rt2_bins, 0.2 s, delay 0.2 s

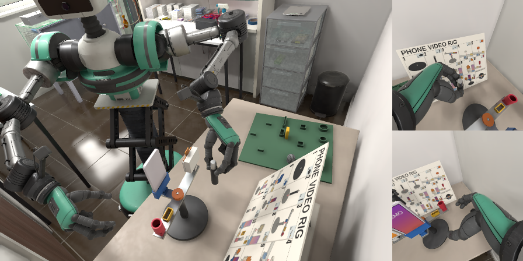R 610 164 212, -31 70 -64, 92 40 -1, 72, tips 14 3 124, 24 90 126, 6 91 125, -10 40 66, -21 39 60. L 511 439 253, 49 -31 -82, -54 -84 0, 13, tips 14 -33 124, 23 -61 125, 6 -60 125, -10 -43 56, -22 -41 51. Base. Camera 869 475 721, -72 -14 -68, -7 99 -12

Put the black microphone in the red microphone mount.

0 128 128 128 128 128 128 63 128 128 128 128 128 128 128 128 128 128 128 128 128 128 128 151 98 127 127 127 109 255 128 128 128 128 128 128 128 128 128 128 128 128 128 128 128 128 128 128
